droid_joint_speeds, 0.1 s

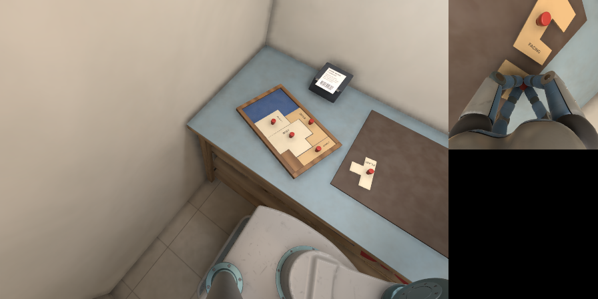R joints 72 -48 42 93 9 26 63, 556 -412 36, 23 -25 -94, -8 -97 24, 12, tips 0 -14 157, 15 0 157, 0 17 157, -16 0 157. Torso joints 576. Base. Camera -10 199 727, 35 25 -90, 58 -81 0

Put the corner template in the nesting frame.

[0.04, -0.06, -0.15, -0.05, 0.03, 0.20, -0.02, 1.00, 0.000, 0.000, 0.000, 0.000, 0.000, 0.000, 0.000, 0.000, 0.000, 0.000, 0.000, 0.000, 0.002, 0.000, 0.000, 0.00]
